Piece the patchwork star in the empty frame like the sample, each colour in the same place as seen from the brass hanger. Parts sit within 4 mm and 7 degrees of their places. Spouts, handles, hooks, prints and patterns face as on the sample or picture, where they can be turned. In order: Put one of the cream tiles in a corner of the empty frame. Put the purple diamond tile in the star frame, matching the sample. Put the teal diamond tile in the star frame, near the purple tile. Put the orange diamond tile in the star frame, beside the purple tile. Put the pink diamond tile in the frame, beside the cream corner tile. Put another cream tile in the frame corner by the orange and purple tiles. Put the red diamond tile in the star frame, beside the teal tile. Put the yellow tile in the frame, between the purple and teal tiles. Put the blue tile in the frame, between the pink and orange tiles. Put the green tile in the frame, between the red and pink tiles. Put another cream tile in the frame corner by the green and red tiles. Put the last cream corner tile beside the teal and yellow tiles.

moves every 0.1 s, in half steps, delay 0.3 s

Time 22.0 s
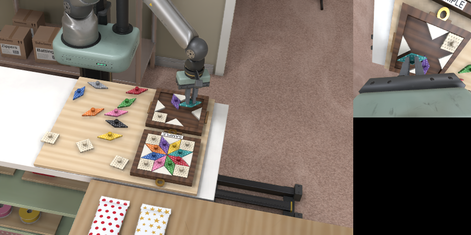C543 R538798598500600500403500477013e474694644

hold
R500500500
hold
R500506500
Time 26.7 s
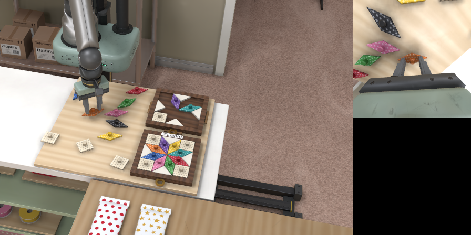C543 R451806589500600500413500450036e431678644

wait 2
R500480500500506500500
R504462502500512500500
R520456505500520500500
R540456506500530500500
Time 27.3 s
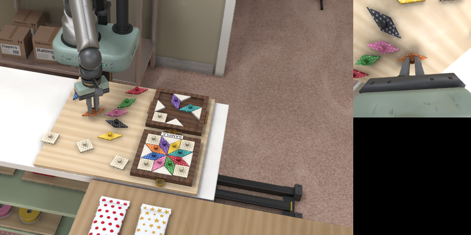C543 R451806589500600500413500450013e431678644

R561460511500534500500
R577468516500532500500
R589482515500532500500
R593494517500534500500
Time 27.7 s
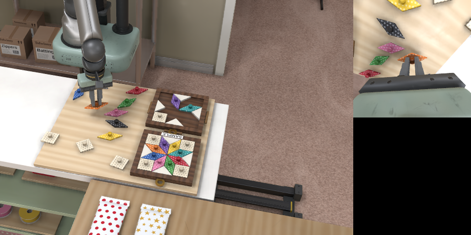C543 R455797590500600500406500465013e433675651

R595500517500534500500
R597500517500532498500
R597500517500532498500
R595500519500534500500
